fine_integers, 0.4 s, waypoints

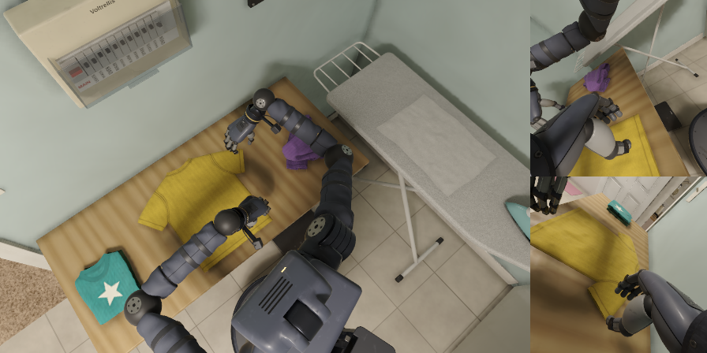R 500 -420 92, 0 0 -100, 40 92 0, 45, tips 15 17 124, 21 76 125, 4 77 125, -12 77 122, -27 80 109. L 299 -220 101, 0 0 -100, 16 99 0, 45, tips 15 -17 124, 21 -77 125, 4 -77 126, -12 -77 122, -27 -80 109. Base. Camera 100 41 1266, 21 -32 -92, -84 -55 0
49978,-42044,9196,-6364,-30750,-44,4480,1506,1697,12412,2098,7649,12543,405,7705,12548,-1242,7747,12178,-2723,7958,10910,29944,-21991,10063,2589,31281,73,4534,1471,-1672,12447,2090,-7692,12532,387,-7721,12554,-1237,-7722,12171,-2713,-7995,10920,0,0,0

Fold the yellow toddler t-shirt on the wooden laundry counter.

50287,-41114,2848,-4933,-30996,-67,4510,1528,1724,12416,2095,7669,12545,406,7734,12520,-1245,7727,12175,-2722,7963,10908,28407,-26808,2788,4922,31022,-59,4508,1474,-1636,12472,2087,-7710,12534,388,-7729,12559,-1240,-7704,12168,-2709,-7979,10921,-22,0,-1
